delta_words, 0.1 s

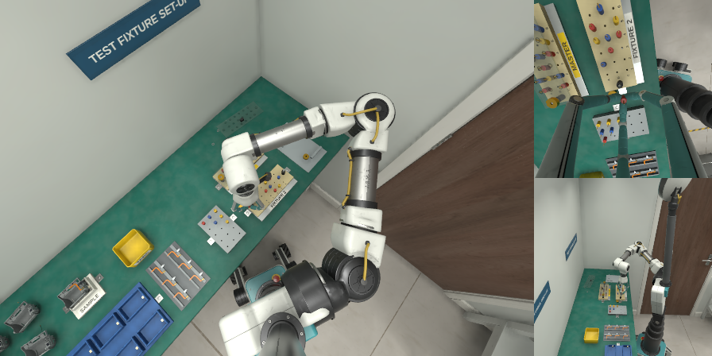R -67 842 216, -1 100 0, 9 0 -100, 7, tips 0 -9 198, 10 6 198, -8 5 198. Base. Camera 938, 0 93 36, 100 0 0

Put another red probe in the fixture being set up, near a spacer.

R right 45 down 25 away 20 ccw 1 close 7t500508497i488494495m511494495 B500500500
